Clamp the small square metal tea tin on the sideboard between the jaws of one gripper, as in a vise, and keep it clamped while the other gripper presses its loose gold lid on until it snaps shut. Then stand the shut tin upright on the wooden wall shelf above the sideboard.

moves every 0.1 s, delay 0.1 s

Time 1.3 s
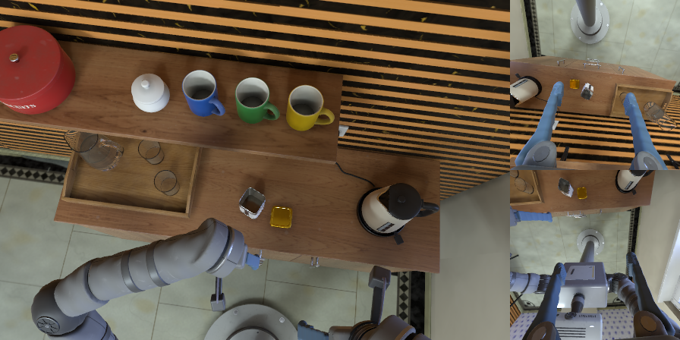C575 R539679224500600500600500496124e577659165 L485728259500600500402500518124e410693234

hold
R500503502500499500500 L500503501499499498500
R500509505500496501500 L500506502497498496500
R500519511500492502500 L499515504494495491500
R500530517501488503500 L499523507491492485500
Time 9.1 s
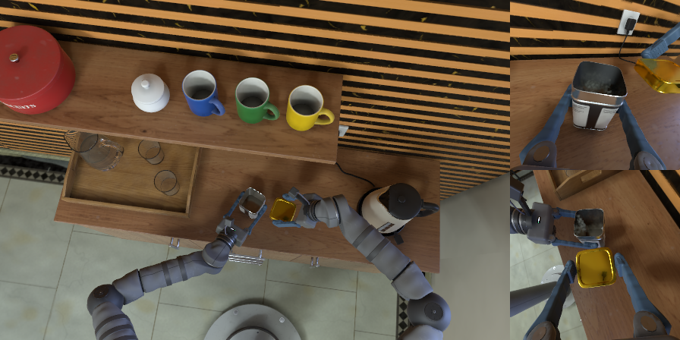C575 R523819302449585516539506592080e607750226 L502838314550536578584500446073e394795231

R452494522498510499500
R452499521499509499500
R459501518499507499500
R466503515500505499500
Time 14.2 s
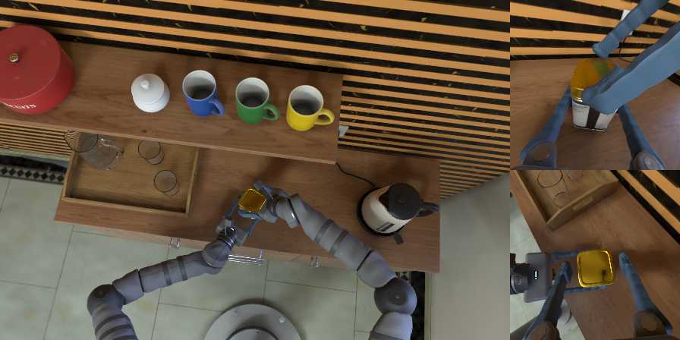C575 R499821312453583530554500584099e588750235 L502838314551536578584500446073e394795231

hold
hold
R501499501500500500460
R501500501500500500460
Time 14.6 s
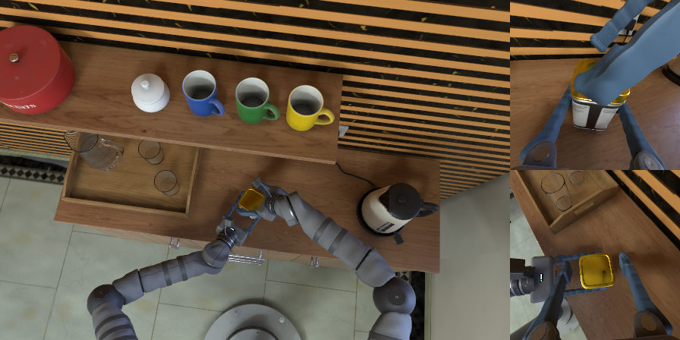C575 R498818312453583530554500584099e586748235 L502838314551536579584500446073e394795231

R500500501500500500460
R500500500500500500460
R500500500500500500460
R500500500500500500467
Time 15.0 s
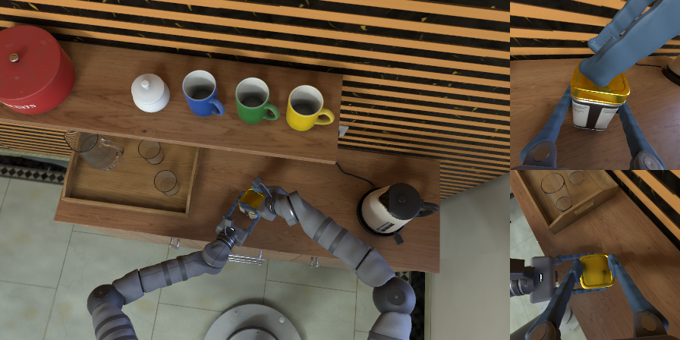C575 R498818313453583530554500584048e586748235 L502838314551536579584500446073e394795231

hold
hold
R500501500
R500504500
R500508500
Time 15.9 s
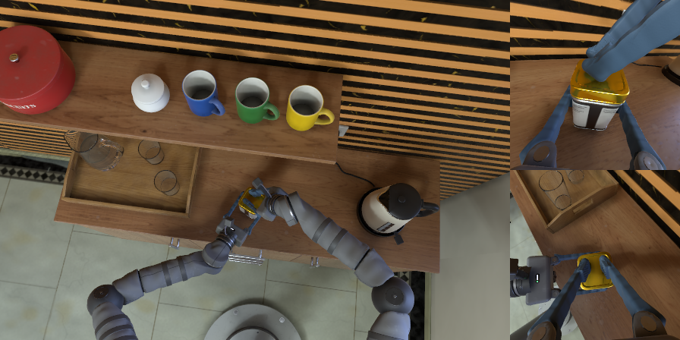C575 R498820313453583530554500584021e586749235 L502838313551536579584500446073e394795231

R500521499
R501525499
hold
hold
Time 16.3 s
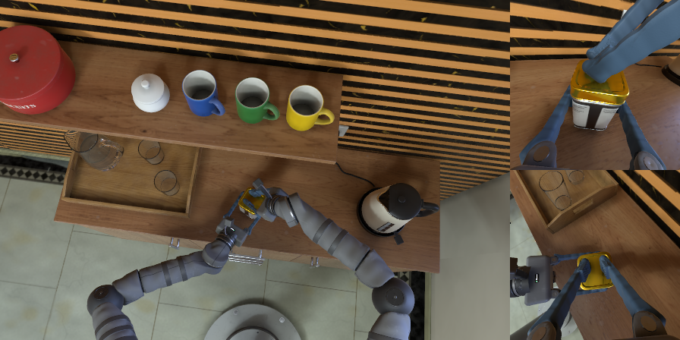C575 R498821313452582531554500584021e587750235 L502838313551536578584500446073e394795231

hold
R500511500
R501499499
R503494498
R506491496
R512485492
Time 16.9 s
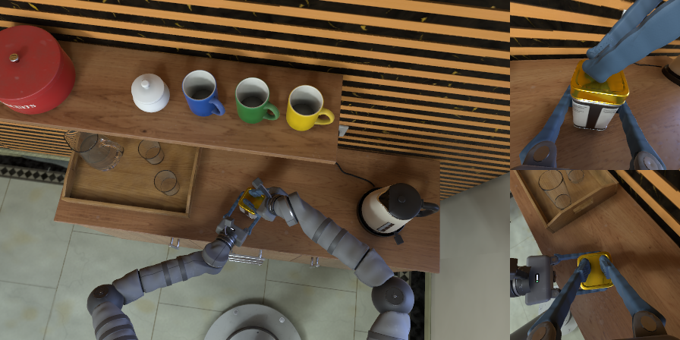C575 R498820312453583530554500584021e587749235 L502838313551536579584500446073e394795231

R520482487500500500540 L500499500
R530480480500499500540 L499494500
R540481475500500500540 L497487501
R544484472500500500540 L492473501
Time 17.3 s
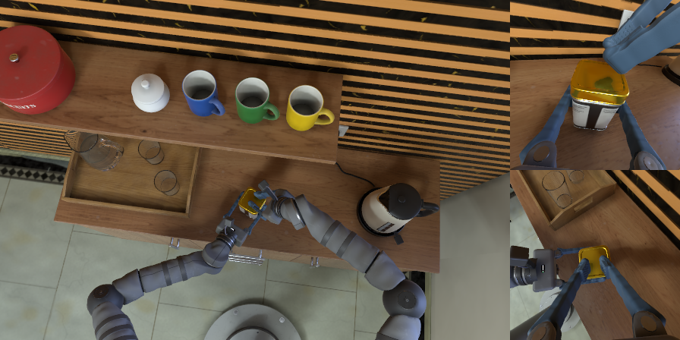C575 R504815309453583530554500584023e593746233 L502838313551536578584500446073e394794231

R544488472500500500540 L488461500500499500500
R535493477499499500537 L480448499501498500500
R526497483 L475441496
R515499490 L468437495501497500500
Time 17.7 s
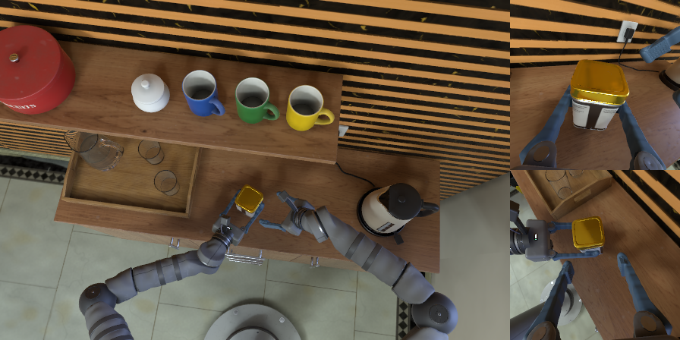C575 R517811300453583531554500584100e609742225 L499828313550536579585500447073e390788232

L464437493500497500500
R502500498500500500500 L462438491500496500500
L459439491500496500500
L458440491500496500500
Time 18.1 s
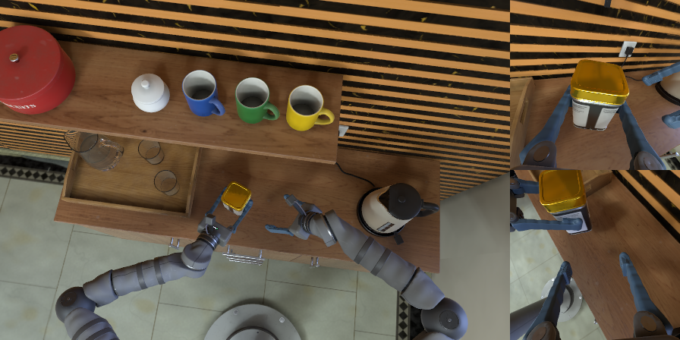C575 R521811298453583530554500584100e612741223 L486805311547536581587500450073e377772228

L458440492500496500500
L458440494500496500500
L459439496
L460438499501497500500
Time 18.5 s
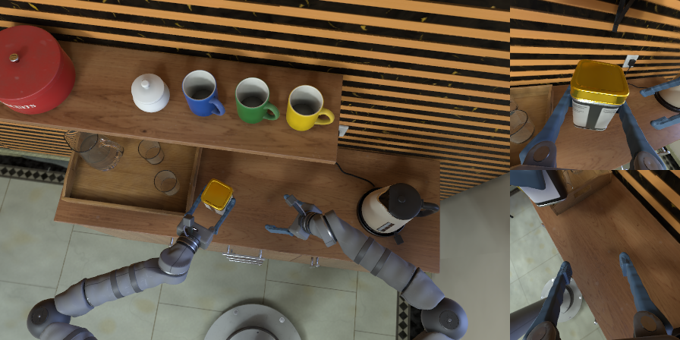C575 R521811298453583530554500584100e612742223 L474788309543536583589500453073e369763222

L461437501
L462437502501497500500
L463436504
L465436505500498500500
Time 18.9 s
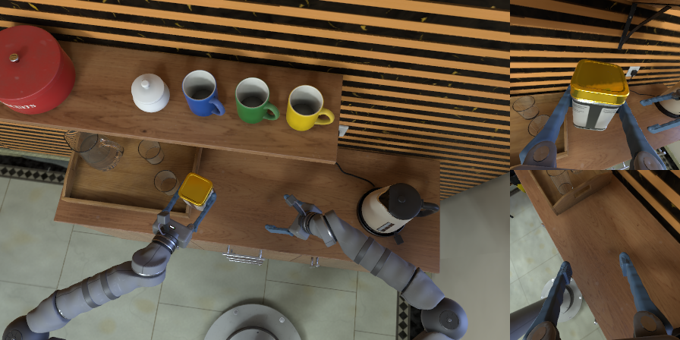C575 R521811298453583530554500584100e612742223 L461768309541536584590501456073e362753213

L466435506500498500500
L467434506
L467434506500498499500
L467434506500498499500
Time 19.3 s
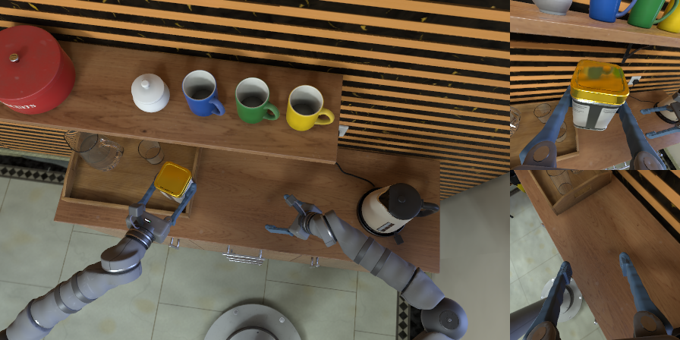C575 R521811298453583530554500584100e612742223 L449745311539536585591501458073e360746207

L467434507501497499500
L466436508501496500500
L465437511501496500500
L463442517500495500500e508484514
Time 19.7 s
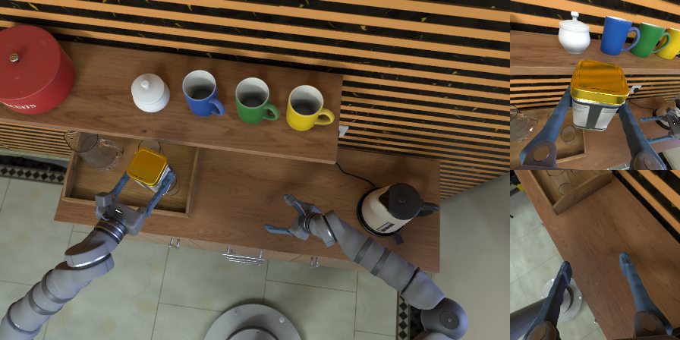C575 R521811298453583530554500584100e612741223 L439727313537536586592500460073e360743208

L461446523500495500500
L459455533500494500500
L458464541501494500500
L459475550501494500500
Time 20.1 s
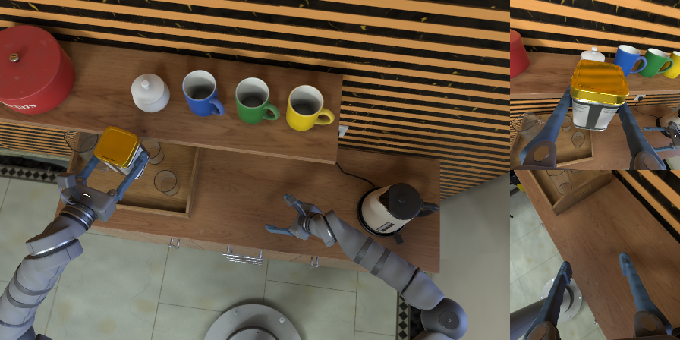C575 R521811298453583530554500584100e612741223 L427709319533536587594500465073e363738214

L461485556501494500500
L465495560501495500500
L469503562501495500500
L475510558501496500500
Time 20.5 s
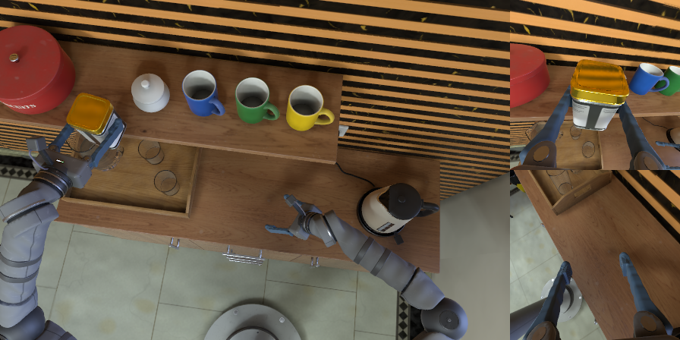C575 R521811298453583530554500584100e612741223 L413702339528536589596500470073e372735225

L482515550
L488518536
L493519524501498500500
L496517512
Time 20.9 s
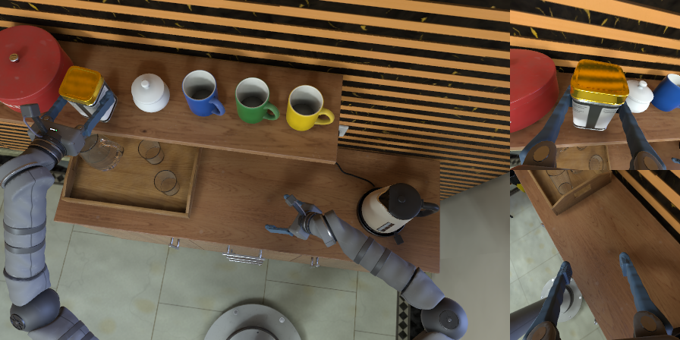C575 R521811298453583530554500584100e612741223 L407706353526536590596500472073e377735231

L499515505
L500510501
L500506500
L500504500
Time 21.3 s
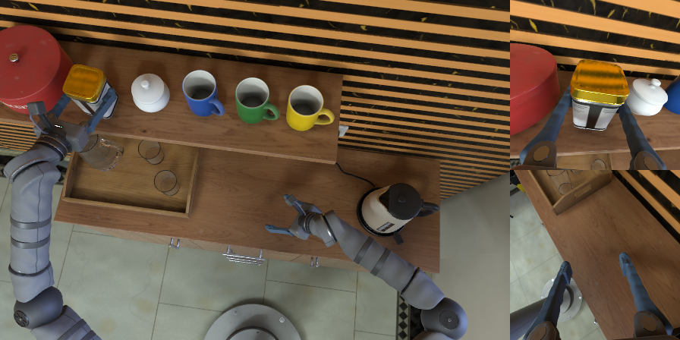C575 R521811298453583530554500584100e612741223 L407711356524535590597500474073e377737232

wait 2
L500501500
L500500501500500500525
hold
L500499500
hold
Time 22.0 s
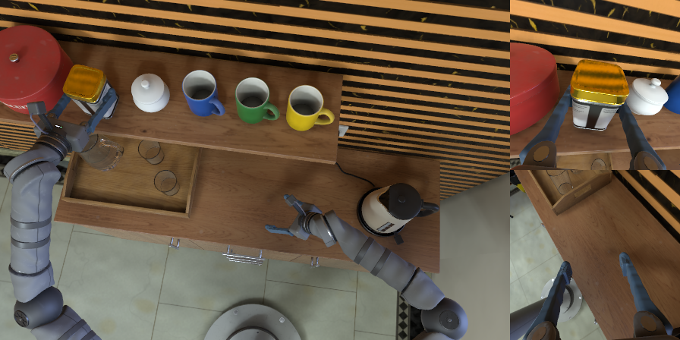C575 R521811298453583530554500584100e612741223 L407711356524536590597500474073e377737232

hold
L500500500
hold
L499500496
L497499491
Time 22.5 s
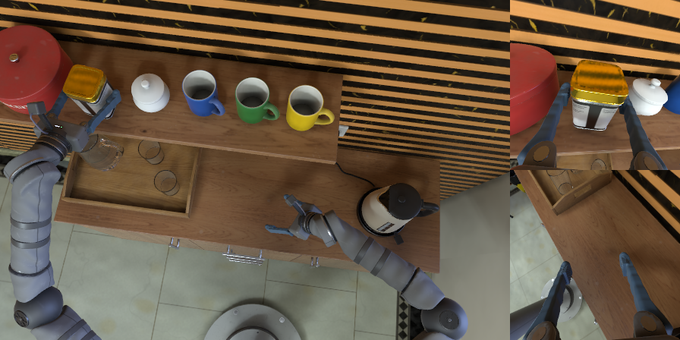C575 R521811298453583530554500584100e612741223 L407711356524535590597500474098e377737232

L494497481e487499485
L492495472
L491491463
L489488457
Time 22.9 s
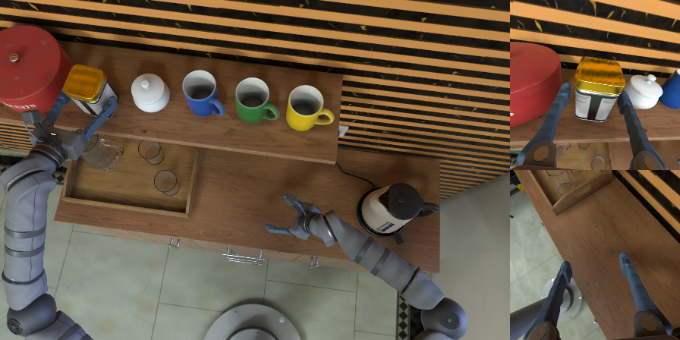C575 R521811298453583530554500584100e612742223 L405710350524535590597500474098e374737228

L488485454
L488484454
L490487461
L492491471
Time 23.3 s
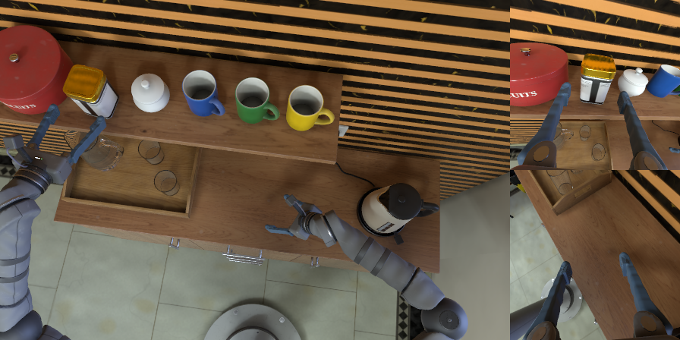C575 R521811298453583530554500584100e612742223 L401705336524535591597500474098e366738218

L495495484
hold
L500499498
hold
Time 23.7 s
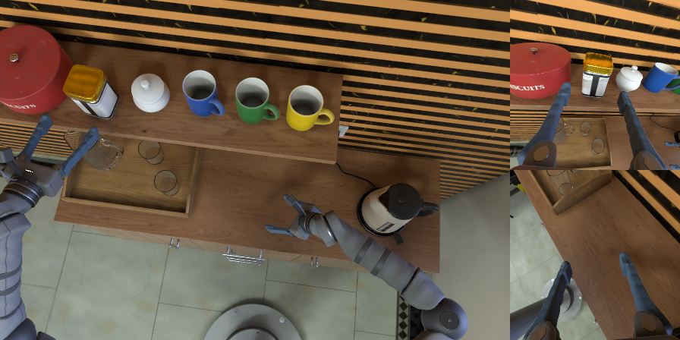C575 R521811298453583530554500584100e612742223 L399703330524535590597500474098e364738214

hold
L500500500
hold
hold
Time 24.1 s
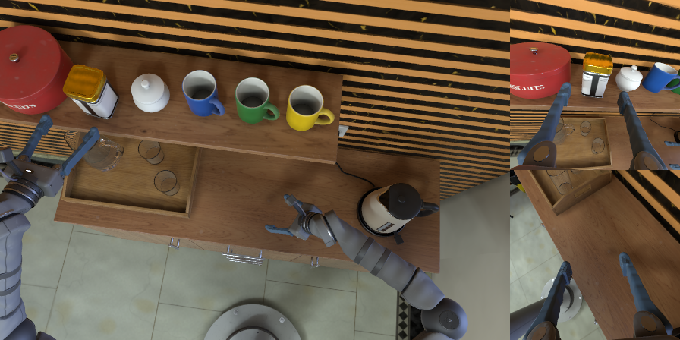C575 R521811298453583530554500584100e612741223 L399703330524535590597500474098e364738214

hold
hold
hold
hold
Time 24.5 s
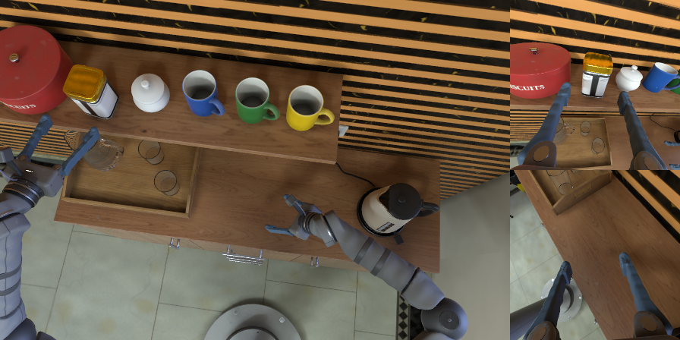C575 R521811298453583530554500584100e612741223 L399703330524535590597500474098e364738214

done
